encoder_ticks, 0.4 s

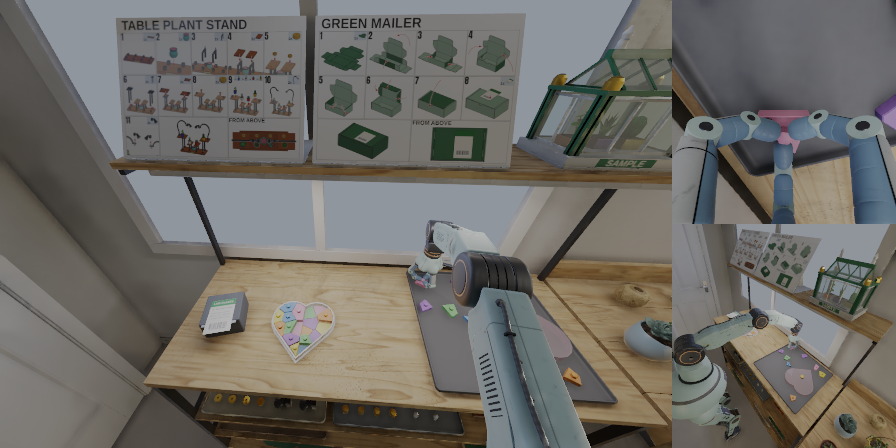R joints 8 65 48 0 63 -139, 672 -93 18, 0 -1 -100, -66 75 0, 10, tips 0 -12 132, 12 6 132, -12 6 132. Torso joints 313. Base. Camera 57 216 722, 81 5 -58, 6 -100 0
2135,2788,2589,2052,2760,463,10,0,-12,132,12,6,132,-12,6,132,313,0,0,2048

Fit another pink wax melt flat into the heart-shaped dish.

2134,2774,2596,2052,2767,464,0,0,-6,128,2,2,126,-2,2,126,313,0,0,2048
